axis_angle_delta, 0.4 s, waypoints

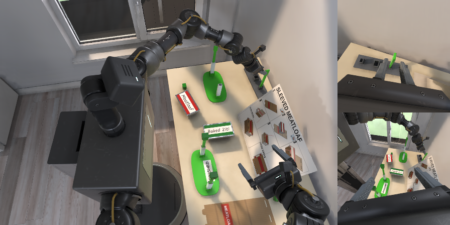R 485 -65 464, -24 82 -52, 88 41 23, 110. L 695 517 180, 70 11 -70, 20 -98 5, 32. Camera 248 -298 1183, -5 49 -87, 100 0 -6

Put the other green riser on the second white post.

right position: 0.0 0.0 0.0
left position: 3.4 0.5 -3.6; rotation: 0.63 0.43 0.64 0.6
